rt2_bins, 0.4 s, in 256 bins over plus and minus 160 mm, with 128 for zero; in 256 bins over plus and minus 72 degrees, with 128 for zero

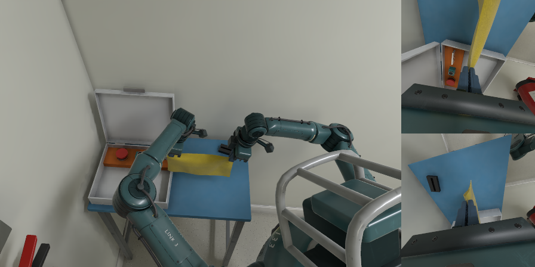R 469 -56 180, 17 17 -97, -87 49 -6, 3. L 579 136 182, 17 16 -97, -87 49 -7, 3. Base. Camera 12 319 1034, 55 -29 -78, -43 -90 3

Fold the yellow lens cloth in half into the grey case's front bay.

0 167 195 131 137 119 130 242 166 194 132 136 119 129 242 128 128 128
